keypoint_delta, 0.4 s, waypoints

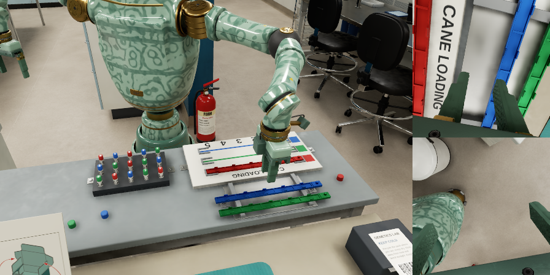R -734 492 1137, 0 100 0, -92 0 40, 110. L 162 550 624, 0 100 1, 21 1 -98, 30. Base. Camera 1457, 0 57 82, 100 0 0

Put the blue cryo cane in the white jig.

R500500500 L506499472500500498499500498 B500500500
